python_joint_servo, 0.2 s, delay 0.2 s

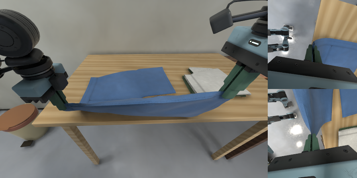R joints 157 49 -83 115 120 -106 -19, 421 -214 999, 2 1 -100, 100 0 3, 3. L joints 145 51 -88 116 106 -99 -24, 464 229 903, 2 1 -100, 100 1 2, 5. Torso joints 243. Base. Head 0 40. Camera 248 0 1152, 77 0 -64, 0 -100 0
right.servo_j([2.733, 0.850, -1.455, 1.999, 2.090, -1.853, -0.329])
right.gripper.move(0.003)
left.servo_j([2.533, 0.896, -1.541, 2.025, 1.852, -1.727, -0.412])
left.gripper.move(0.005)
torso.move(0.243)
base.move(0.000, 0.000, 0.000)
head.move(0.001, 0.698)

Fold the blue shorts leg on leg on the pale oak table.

right.servo_j([2.724, 0.772, -1.454, 1.818, 2.052, -1.906, -0.423])
right.gripper.move(0.000)
left.servo_j([2.538, 0.879, -1.535, 1.976, 1.865, -1.749, -0.439])
left.gripper.move(0.000)
head.move(0.000, 0.697)
